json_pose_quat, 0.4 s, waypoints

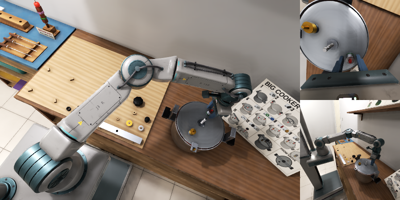R 511 -471 959, 0 0 -100, 93 37 0, 39. Base. Camera 100 -247 1626, 46 7 -88, 36 -93 11
{"arm": {"position": [0.511, -0.471, 0.959], "rotation": [0.001, 0.559, 0.829, 0.000], "gripper": 0.039}, "base": [0.000, 0.000, 0.000]}

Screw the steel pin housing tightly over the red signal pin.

{"arm": {"position": [0.512, -0.473, 0.960], "rotation": [0.000, 0.333, 0.943, 0.000]}, "base": [0.000, 0.000, 0.001]}
